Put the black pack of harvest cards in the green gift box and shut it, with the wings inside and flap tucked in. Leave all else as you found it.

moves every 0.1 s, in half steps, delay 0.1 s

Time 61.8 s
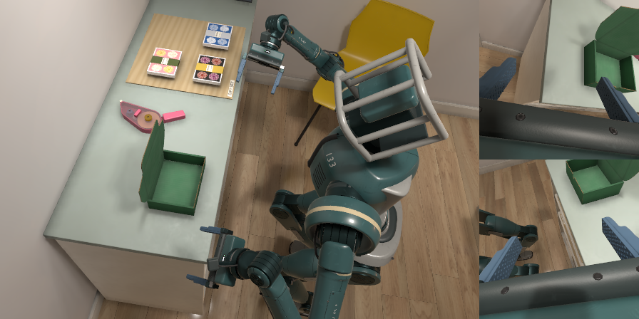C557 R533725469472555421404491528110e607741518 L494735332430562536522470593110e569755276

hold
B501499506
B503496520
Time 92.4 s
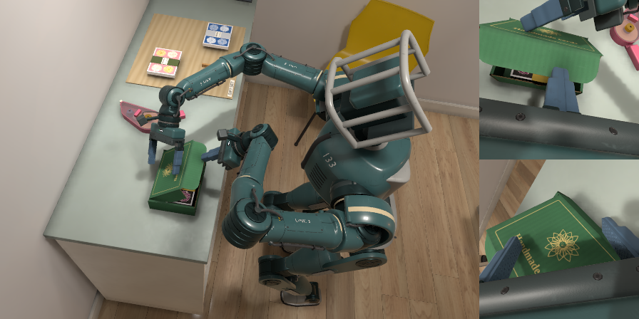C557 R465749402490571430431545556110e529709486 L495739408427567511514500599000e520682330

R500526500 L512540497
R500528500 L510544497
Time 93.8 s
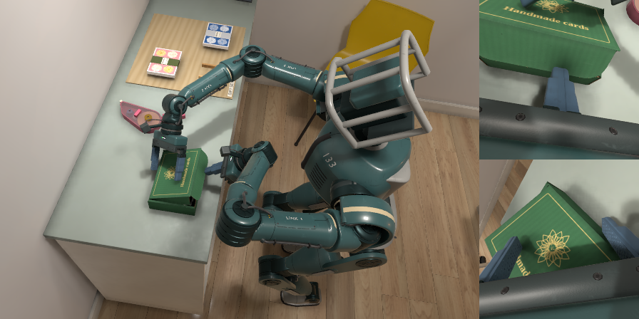C557 R466758402490571430431546556110e530713487 L497758407426567510514500599000e517692335

L478510504
R500508500 L486506502
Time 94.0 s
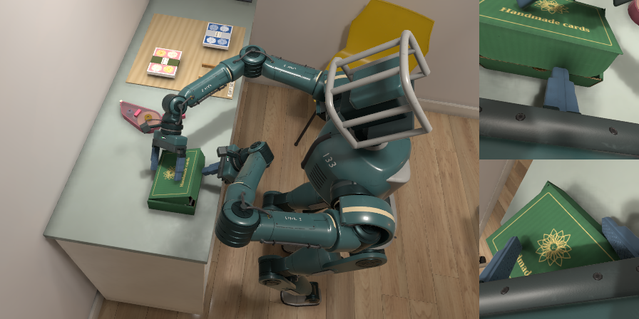C557 R466758402490571430431546556110e530713487 L495759408426567510514501599000e516693335

R500518500 L494504500
R500524500 L498504501
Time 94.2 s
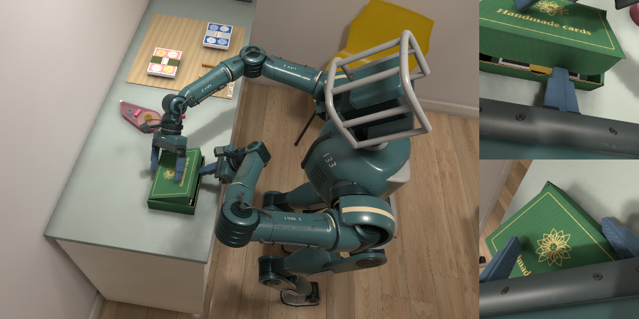C557 R465758402490571430431545556110e530713487 L493760408426567510514501599000e516694335

R502526499 L504500499
L526488495
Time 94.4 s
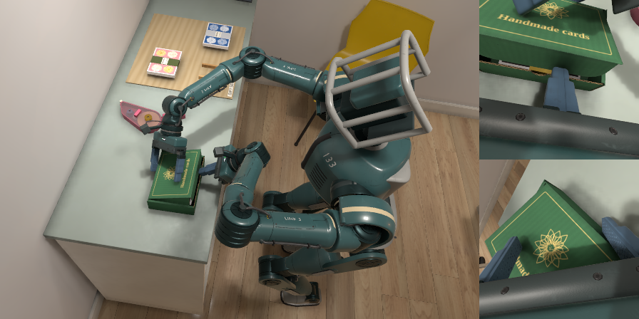C557 R465760402490570430431545556110e530714487 L493760408426567510514500599000e516694335

R502510499502498501500 L546472494e505478503
R497512497503488512500 L550464495e507472504
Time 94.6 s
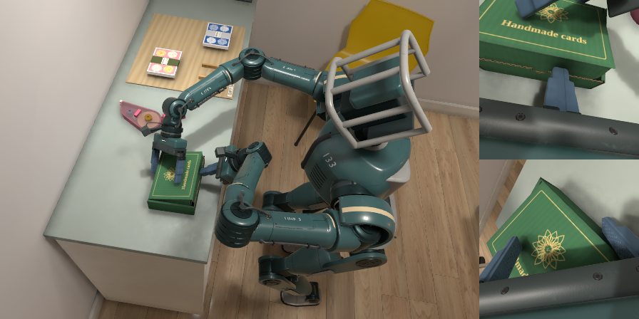C557 R465762402490570430431546556110e530715486 L495759408426567510513500599000e516693335

R494518491503480520500 L538464496e507474502
R494522491503482518500 L520480497
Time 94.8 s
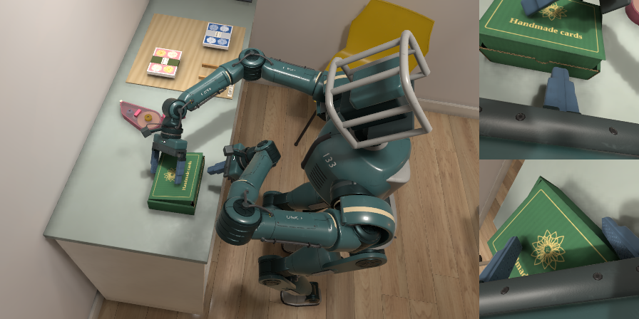C557 R465763402490571430427543554110e530716486 L501755407426567510514500599000e517690336

R495520495503488512500 L506494498
R498514499502494508500
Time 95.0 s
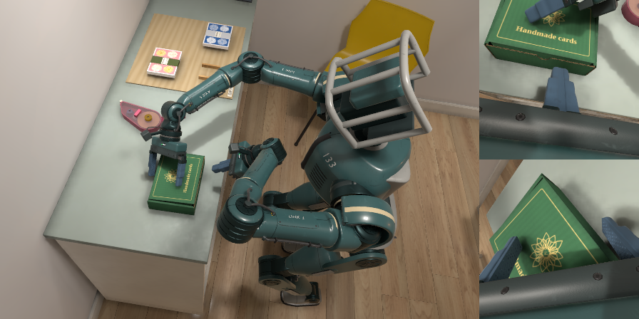C557 R465765401490571430421537548110e529718484 L503752406426567510514500599000e517688336

hold
hold
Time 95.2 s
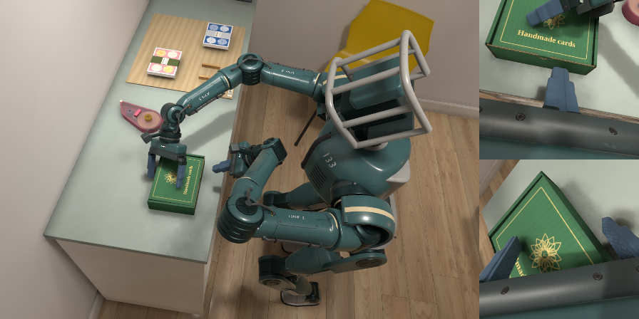C557 R464767400490571430418535546110e529718484 L504752406426567510514500599000e517688336

R500496500 L497496490499504498525
R501484502 L494492479499510496540
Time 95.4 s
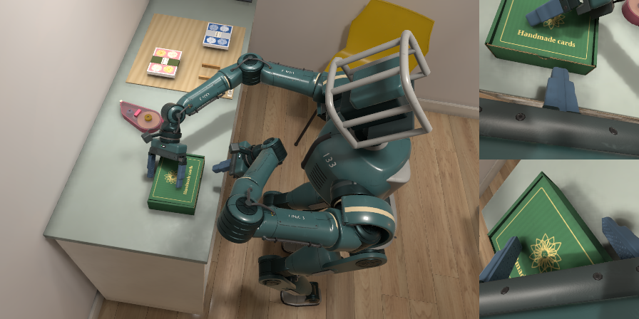C557 R464767400490571430418534546110e529718484 L504752407426567510514500599000e517688336

R502466506 L490484461499516496540
R507452513502500501500 L486478446498522494540
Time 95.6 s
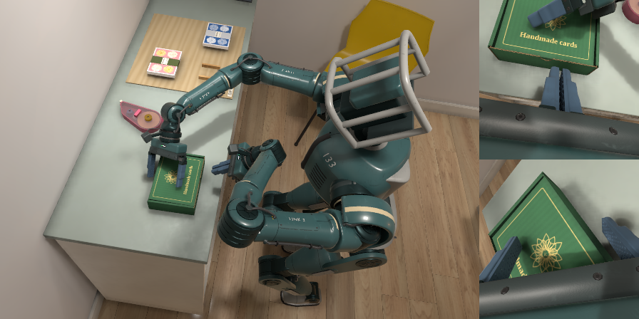C557 R464765401490571430418534546110e529718484 L503752404427568512517501599007e518688331

R515444525503502505500 L483476434498528492540
R523442541505504509500 L481478428498532492540e563494363
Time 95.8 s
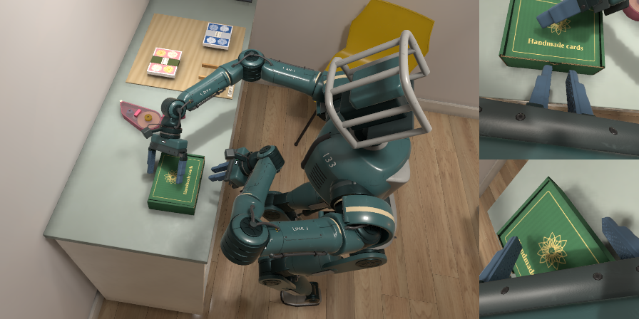C557 R465760402490571431418533547110e530715486 L501749399430569517525501597025e521687320

R532444558507504511500 L479480427496534493540
R538448566507506513500 L478482431497534495540
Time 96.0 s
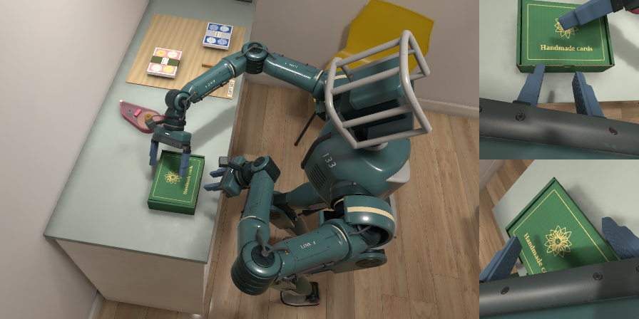C557 R467754406486572432418530548110e532710492 L499747391435571525536501593043e528686305

R538454564507506511500 L474486434497534495540
R534460557506504509500 L474486434497534495540
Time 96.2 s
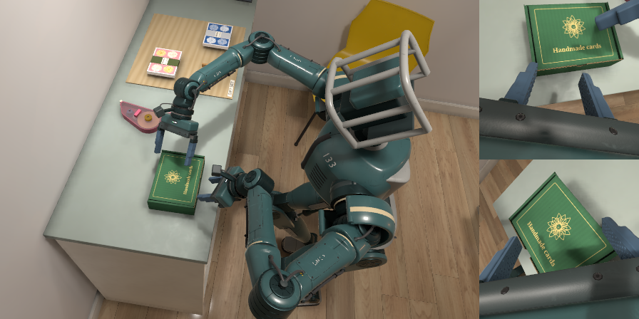C557 R471748413481573435418524551110e537706500 L497745383440573532548501588061e536688292

R523472541506502507500 L478488442497530497540
R515482525503502505500 L480490449497526497500
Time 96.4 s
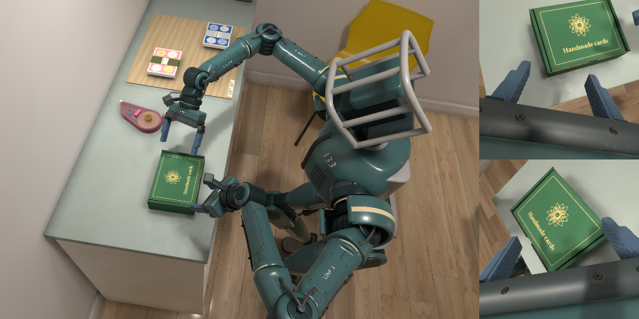C557 R475743420477574437418520553110e543703506 L494743376446575538559501581079e544690283

R506492513502500501500 L484494463497520497500e531508477
L490496478498512499500
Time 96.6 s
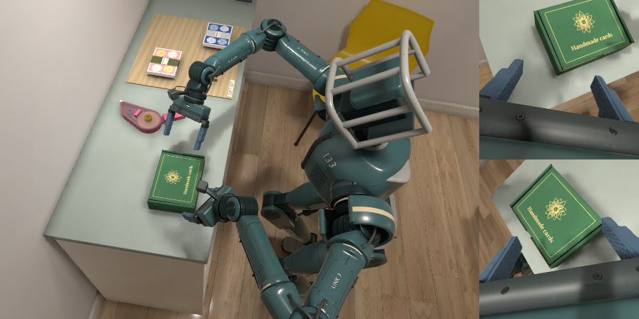C557 R477742422475574438418518554110e545702509 L492742371450575542565501576093e550693278

R500500500 L495498489498506501500
hold
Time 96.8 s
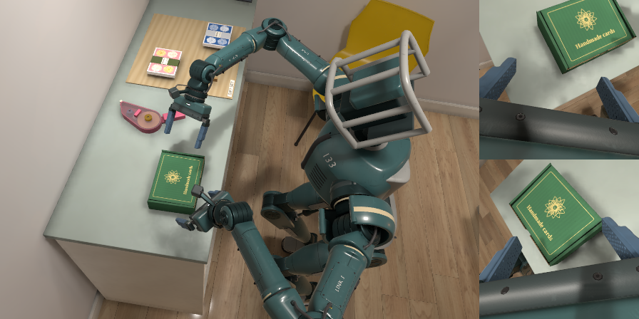C557 R477741424475575438418517554110e545702509 L490742367454576545570501571110e552693277

hold
hold
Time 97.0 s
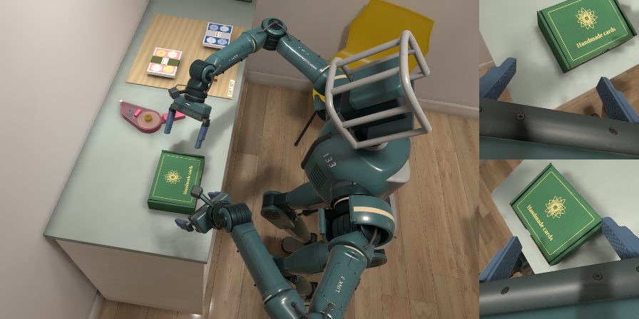C557 R477741423475575438418517554110e545702509 L490741367454576545571501571110e553693276

hold
hold
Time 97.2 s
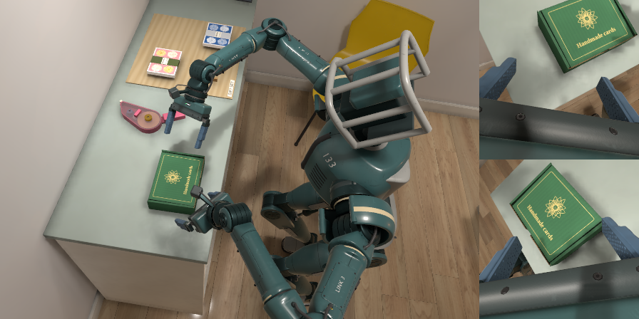C557 R477741423475575438418517554110e545702509 L490742367454576545571501571110e553693276

hold
hold
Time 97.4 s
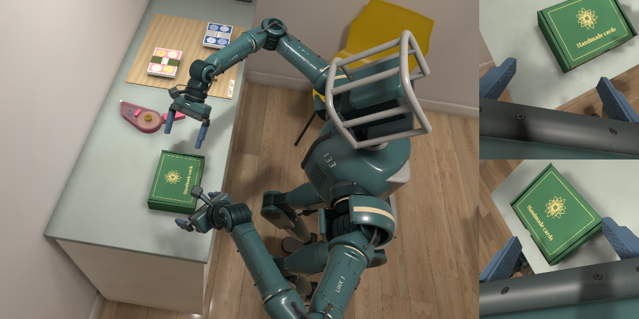C557 R477741423475575438418517554110e545702509 L490742367454576545571501571110e552693276

hold
hold
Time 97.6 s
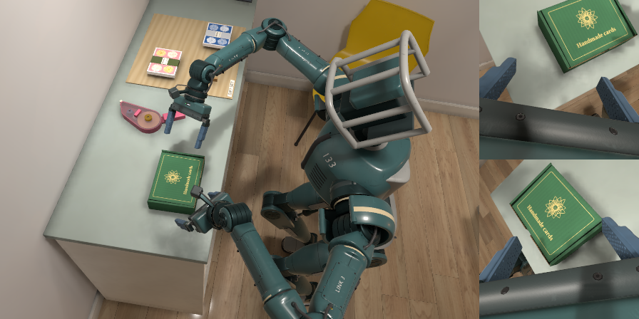C557 R477741423475575438418517554110e545702509 L490742367454576545571501571110e552693276

done
